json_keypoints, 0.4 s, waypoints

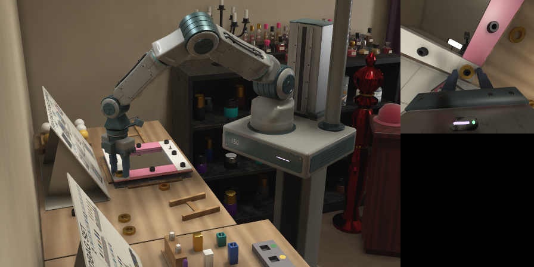R 518 -253 49, 0 0 -100, -10 100 0, 45. Base. Camera 1373 960 760, -66 -65 -37, -70 71 0
{"arm": {"points": [518.8, -253.6, 169.1, 521.7, -285.6, 49.0, 515.3, -220.5, 49.3]}, "base": [0.0, 0.0, 0.000]}

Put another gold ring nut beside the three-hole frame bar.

{"arm": {"points": [527.9, -241.0, 202.0, 538.9, -271.2, 81.8, 515.8, -210.0, 82.2]}, "base": [0.1, 0.0, 0.000]}
